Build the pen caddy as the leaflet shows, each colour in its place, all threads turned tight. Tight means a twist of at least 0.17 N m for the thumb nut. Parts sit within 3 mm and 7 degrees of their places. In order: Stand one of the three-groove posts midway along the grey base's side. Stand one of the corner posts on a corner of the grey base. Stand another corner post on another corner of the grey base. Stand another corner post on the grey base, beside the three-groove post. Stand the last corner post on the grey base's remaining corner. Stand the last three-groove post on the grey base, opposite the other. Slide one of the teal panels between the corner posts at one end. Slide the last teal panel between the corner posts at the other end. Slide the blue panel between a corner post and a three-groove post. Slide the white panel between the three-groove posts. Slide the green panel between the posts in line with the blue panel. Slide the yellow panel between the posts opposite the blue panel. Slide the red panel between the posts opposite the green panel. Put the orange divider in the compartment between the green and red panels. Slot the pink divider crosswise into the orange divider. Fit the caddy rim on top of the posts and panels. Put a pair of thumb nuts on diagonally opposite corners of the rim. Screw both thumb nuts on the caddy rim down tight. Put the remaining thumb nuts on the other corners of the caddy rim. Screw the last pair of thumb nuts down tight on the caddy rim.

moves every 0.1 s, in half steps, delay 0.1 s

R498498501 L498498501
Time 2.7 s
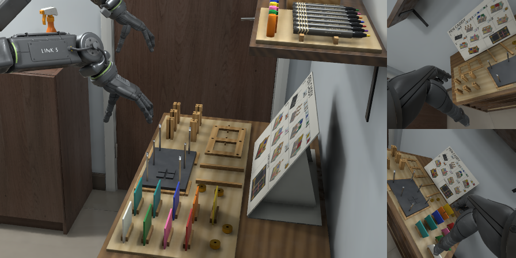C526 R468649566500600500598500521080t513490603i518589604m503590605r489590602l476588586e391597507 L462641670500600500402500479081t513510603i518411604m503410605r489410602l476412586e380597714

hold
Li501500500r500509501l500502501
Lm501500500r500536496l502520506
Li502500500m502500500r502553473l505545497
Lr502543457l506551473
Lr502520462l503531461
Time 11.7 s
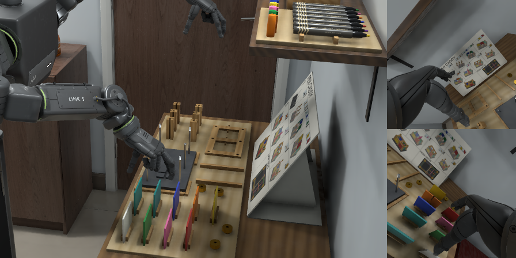C526 R483677551500600501599500485080t513489603i520589604m505590605r492534556l482533550e404613505 L513618644500600500401500514081t513511603i520411604m505410605r492466556l482467550e450574713

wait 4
R496498502
hold
R496496502
hold
hold
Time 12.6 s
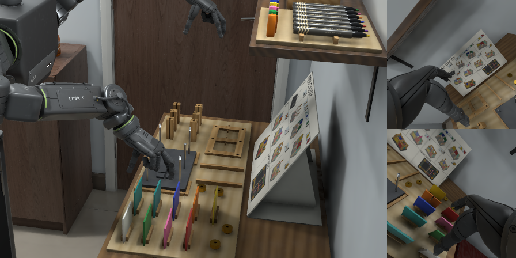C526 R482677551500600500599500485080t513489603i520589604m505590605r492534556l482533550e405613505 L513618644500600500401500514081t513511603i520411604m505410605r492466556l482467550e450574713

hold
Rt500502501i500496501m500498500 L497520523t500498500i500504501m500502500
Rt500507501i500490501m500493500 L496546546t500493501i500510501m500507500
R497500503t500511501i500486501m500488500 L494576575t500488501i500514501m500512500
Rt500512501i500488500m500488500 L493596595t500485501i500512500m500512500
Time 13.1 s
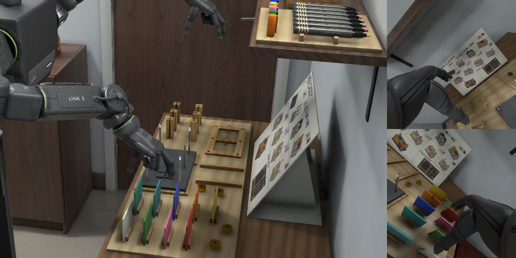C526 R482677550500600500599500485080t513492604i520584605m505587605r492534556l482533550e405613505 L513621646500600500401500513080t513508604i520416605m505413605r492466556l482467550e450576716

R497498503500498500500t500512500i500489500m500488500 L491610607t500487500i500511500m500512500e479562584
Rt500511500i500489500m500488500 L491616612t500488500i500511500m500512500e474570584
R498498501t500511500i500489500m500488500 L490618610t500489500i500510500m500512500e473588585
Rt500511500i500488500m500488500 L490618610t500495500i500505500m500505500e467598583
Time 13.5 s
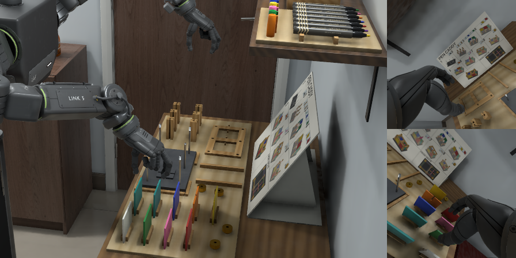C526 R482677551500600500599500486050t513507605i520568606m505571605r492534556l482533550e404613505 L512638662500600500401500514048t513491604i520432606m505429605r492466556l482467550e447586729

Rt500510500i500494500m500488500 L493618611t500497500i500503500m500505500e460602577
Rt500510500i500494500m500495500 L493616611500502500500i500502500m500502500
Rt500504500m500495500 L493616611t501489498i500507498m500506498r500500498l500500499e451588557
Rt500504500 L491612605t500499500i500501500m500501500r499500500l500500499e448574550
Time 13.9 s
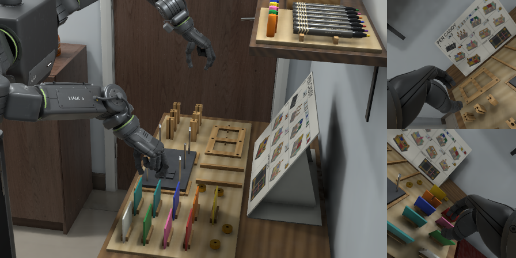C526 R482677551500600500599500486025t513519605i520558606m505557605r492534556l482533550e404613505 L511658680500600500401500514035t513485605i520438606m505437605r492466556l482467550e440602742

Rt500506499i500496499m500496499r500500499l500500499 L491596592t499500500i500498500r500500501l499500500e456560538
Rt500502500i500499500m500499500l500501500 L493574571t499503501r500500501l500500501e469538523
Rl500501500 L494544545
Rl500500501 L496522521
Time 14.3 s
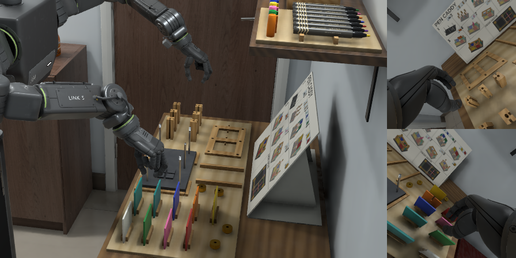C526 R482677551500600500599500486016t513525604i520553605m505554605r492534555l482533550e404612505 L510674696500600499401500515032t512483604i520439605m505438605r492467556l482467550e433612749

Ri500501500l500499500
hold
hold
hold
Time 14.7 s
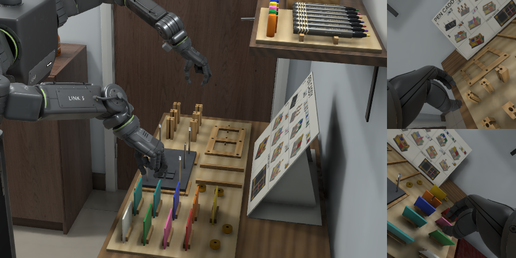C526 R482677551500600500599500486018t513524605i520555606m505555605r492534555l482532550e404613505 L510677699500600500401500514032t512483605i520438605m505438605r492467556l482467550e431613750

hold
Rr500500501
L496496500
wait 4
L503520497
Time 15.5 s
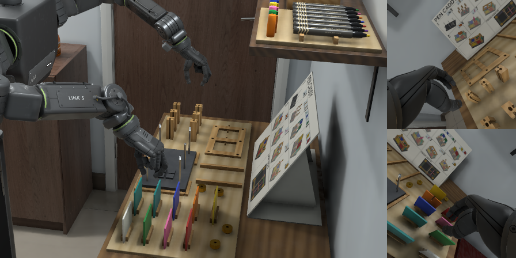C526 R482677551500600500599500486018t513524605i520555606m505555605r492534556l482532550e404613505 L510677699500600500401500514032t512483605i520438605m505438605r492467556l482467550e431613750

L508544494
L516572491
R498500501 L520588491e542528477
L516590491
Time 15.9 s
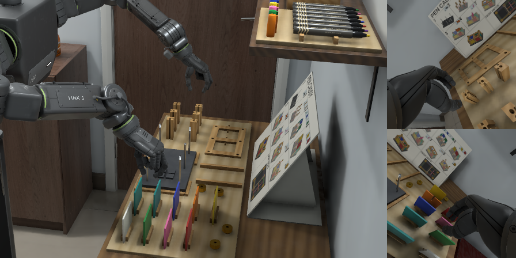C526 R482677551500600500599500486018t513524605i520555606m505555605r492534556l482532550e404613505 L512684698500600500401500514032t512483605i520438605m505438605r492467556l482467550e434614749

L508582494t500496500i500502500m500503500
L503568497t500493500i500505500m500505500
L497558499m500505500
L498538501t500494500i500505500m500505500
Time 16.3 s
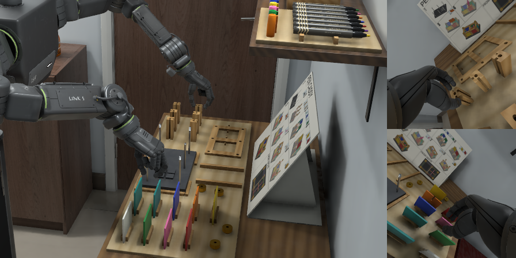C526 R482677551500600500599500486018t513524605i520555606m505555605r492534556l482532550e404613505 L514698697500600500401500515024t512478605i520441605m505441605r492467556l482467550e439619745

Li500505500m500505500
L498506501t500499500i500501500m500501500
Lt501491497i500502499m500503498r500500499l500500499
Lt502482494i499505498m500506497r500500497l500500498
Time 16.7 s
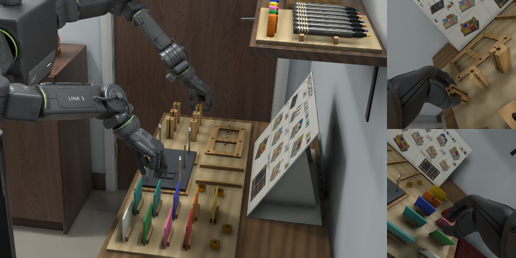C526 R482677551500600500599500486018t513524605i520555606m505555605r492534556l482532550e404613505 L514701697500600500401500515019t512477605i520445605m505445606r492467556l482467550e441621744

Lt502482494i499507498m500507497l501500498
Lt502481493i499509497m499509496l501500498
L498494501t502480492m499510496r500500498l501499498
L498468501i499509497r500500498
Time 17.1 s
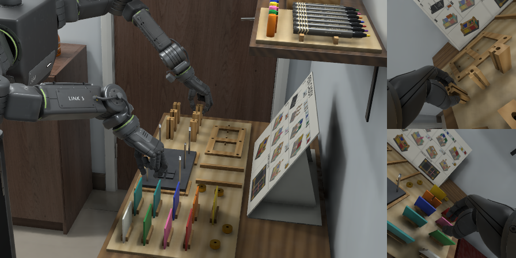C526 R482677551500600500599500486018t513524605i520555606m505555605r492534556l482532550e404613505 L513702697500600500401500515016t513474604i520445605m505444605r492467553l483467548e441621744

L499436498r500500498l500500498
L499396498
L498368495500502500500r500500498l500500498
L494364476500512500500e481460511
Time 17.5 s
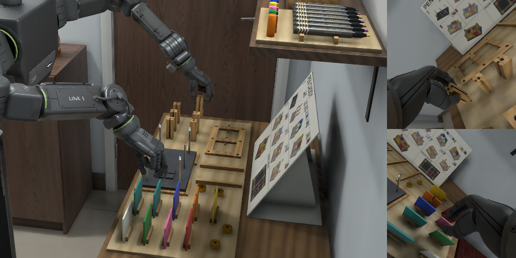C526 R482677551500600500599500486018t513524605i520555606m505555605r492534556l482532550e404613505 L514693697500600500401500514016t513473604i520445605m505444605r492467551l482467546e438619746

L488380450500524500500e497460499
L485416413500548500500t501481493r500499498l500499498e519464485
L480450379500568500500e542472468
L479478356500580500500e560478453
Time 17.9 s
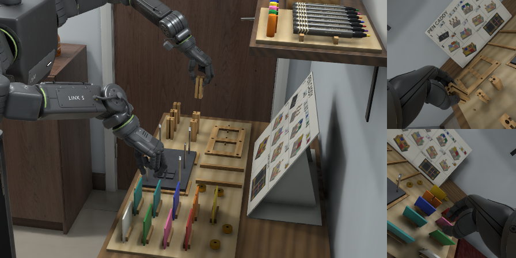C526 R482677551500600500599500486018t513524605i520555606m505555605r492534556l482532550e405612505 L512673688500600500405500531016t513473604i520445605m505444605r492466549l482466544e437612747

L478490345500586500500e570480442
L477496342498588501500r500499499l500499500e578488430
L476498340497590499500e583496416
L475500338497590499500e583508407
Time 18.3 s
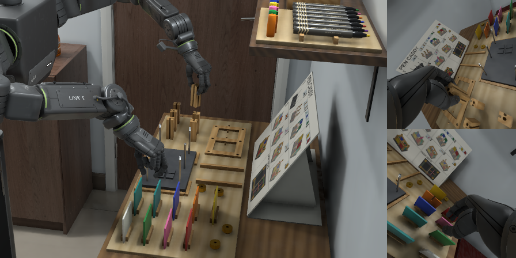C526 R482677551500600500599500486018t513524605i520555606m505555605r492534556l482532550e405612505 L509671663500600501430499571016t513473604i520445605m505444605r492465547l482465543e447609739

L474500336497590499500e584518394
L474500336497590499500e580530385
L475500338496588500500e575542374
L475502349496582500500e563544373
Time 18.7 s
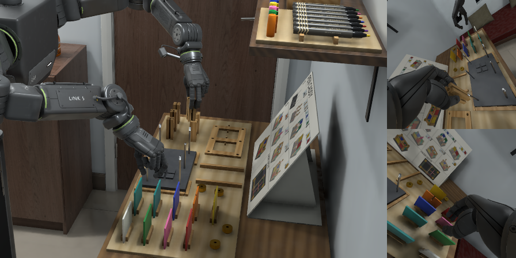C526 R482677551500600500599500486018t513524605i520555606m505555605r492534556l482532550e405613505 L506671637500600501473499596016t513473604i520445605m505444605r492465547l482465543e460610723

L477504368496574502500e551542374
L482518407498552501500
L488530449497530499500
L493526479
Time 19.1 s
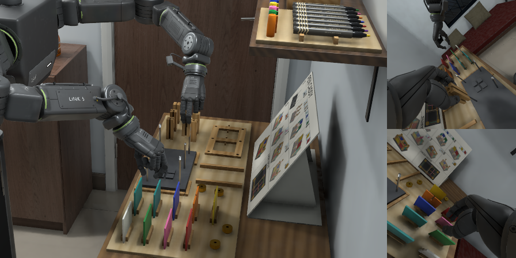C526 R482677551500600500599500486018t513524605i520555606m505555605r492534556l482532550e404613505 L503673616499600500511500599016t513473604i520445605m505444605r492465547l482465543e470617703

hold
hold
hold
hold
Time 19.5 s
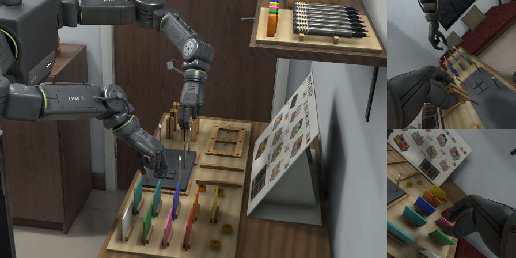C526 R482677551500600500599500486018t513524605i520555606m505555605r492534556l482532550e404613505 L503675615500600499514501599016t513473604i520445605m505444605r492465547l482465543e470619700

hold
hold
L498500505
hold
L498500505
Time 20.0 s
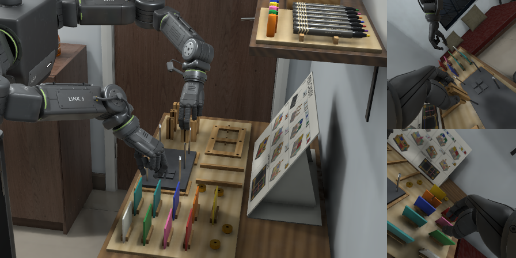C526 R482677551500600500599500486018t513524605i520555606m505555605r492534556l482532550e404613505 L503675615500600499514501599016t513473604i520445605m505444605r492465547l482465543e470619700

hold
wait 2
L496500502500498500500
L498504501498496501500
L498508501496494500500
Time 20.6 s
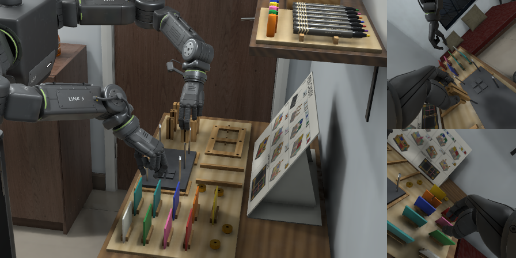C526 R482677551500600500599500486018t513524605i520555606m505555605r492534556l482532550e404613505 L503676615500600499514501599016t513473604i520445605m505444605r492465547l482465543e470620701

L499512503
L497512503
L497512503
L498510501
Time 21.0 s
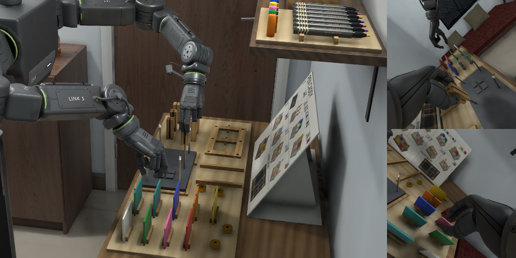C526 R482677551500600500599500486018t513524605i520555606m505555605r492534556l482532550e404613505 L503678615500600497511503599016t513473604i520445605m505444605r492465547l482465543e470621701

hold
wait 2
L497500503
hold
L497502503
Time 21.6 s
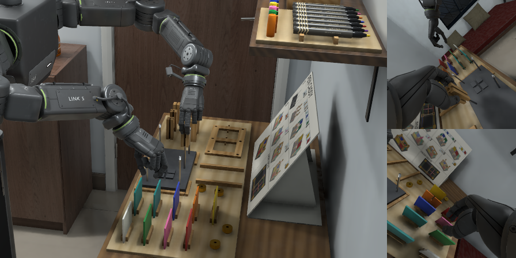C526 R482677551500600500599500486018t513524605i520555606m505555605r492534556l482532550e404613505 L503679615500600497511503599016t513473604i520445605m505444605r492465547l482465543e470622701

L497522503
L499546503
L499568503
L498580501e501538482
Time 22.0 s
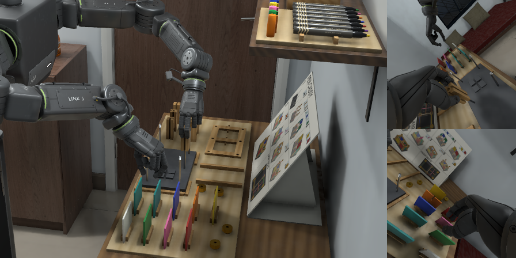C526 R482677551500600500599500486018t513524605i520555606m505555605r492534556l482532550e404613505 L503683615500600497511503599016t513473604i520445605m505444605r492465547l482465543e470624701

L496578502502498499500e498538486
L497568503t501486495i499508498m500508497r499499500e498534486
L497546503t500495498i500503499m500503499r500499500e498526490
Lt500501500i500499500m500499500r500501500
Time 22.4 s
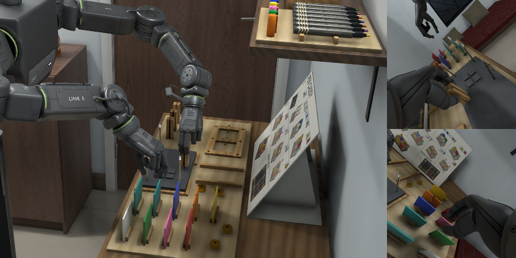C526 R482677551500600500599500486018t513524605i520555606m505555605r492534556l482532550e404613505 L503695615500600498511502599016t513474604i520445605m505444605r492465547l482465543e470630699

L497510503t500501500i500498500m500499500r500501500
Lt500501500i500498500m500498500
Lt500502500i500498500m500498500
Lt500506500i500495500m500495500r500500501l500501501
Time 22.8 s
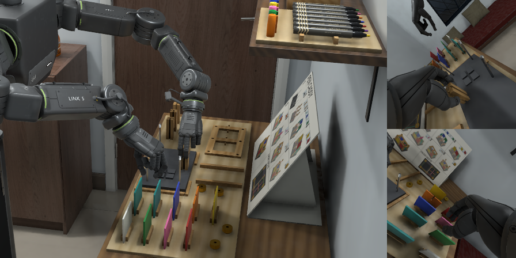C526 R482677551500600500599500486018t513524605i520555606m505555605r492534556l482532550e404612505 L503698615500600498511502599021t512476604i520442605m505442605r492465547l482465543e470631698

Lt500506500l500500502
Li500498500m500498500r500501505l500501503
L498484501t501503500r500501504
L498458501l501502504
